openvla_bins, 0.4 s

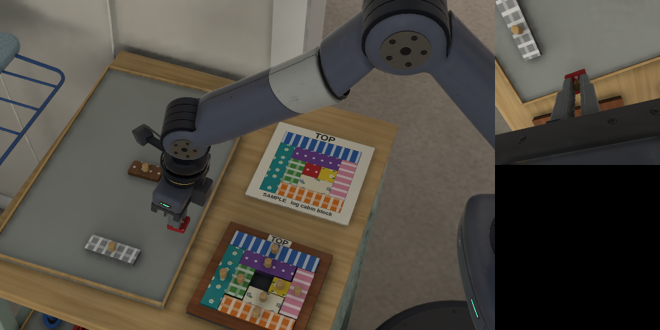R -113 83 1219, -14 60 79, 39 -70 60, 10. Base. Camera 1060, 1 -64 -77

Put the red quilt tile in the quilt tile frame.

191 159 103 127 132 133 1 128 128 128
